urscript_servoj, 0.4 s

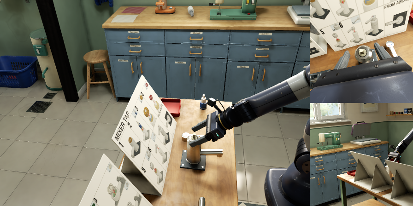R joints 26 7 126 103 15 65, 446 -128 937, 77 -10 -63, -13 -99 0, 77. Torso joints 410. Camera 501 655 1649, 9 -81 -58, -100 -7 -6
servoj([0.4597, 0.1264, 2.2066, 1.7946, 0.2600, 1.1328])
rq_move(76)
set_torso([0.410])

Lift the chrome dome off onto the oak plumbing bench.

servoj([0.4681, 0.2119, 2.2353, 2.1441, 0.3105, 0.7621])
